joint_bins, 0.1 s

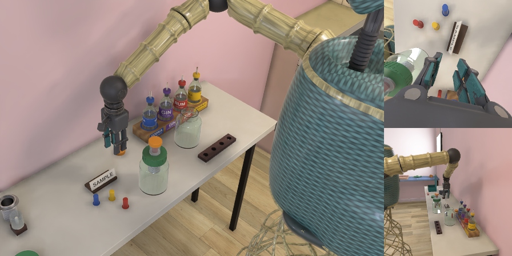R joints 101 9 61 93 101 62 0, 703 144 166, 0 1 -100, 98 -20 0, 37. Torso joints 800. Base. Camera -40 1032 1197, 35 -69 -63, -85 -51 8

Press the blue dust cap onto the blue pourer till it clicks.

125 120 129 122 128 128 131 84 128 128 128 128
